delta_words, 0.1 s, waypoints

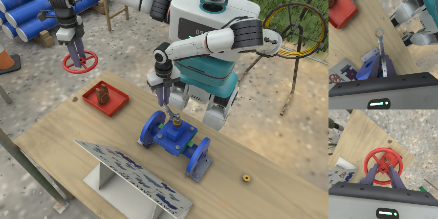R -333 651 781, 0 100 0, 12 0 99, 45. L 18 799 687, 2 100 -4, 89 0 45, 17. Base. Camera 962, 2 78 63, 100 -3 0

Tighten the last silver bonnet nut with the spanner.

R up 3 away 1 close 10 L right 30 away 10 cw 15 close 17 B500500500
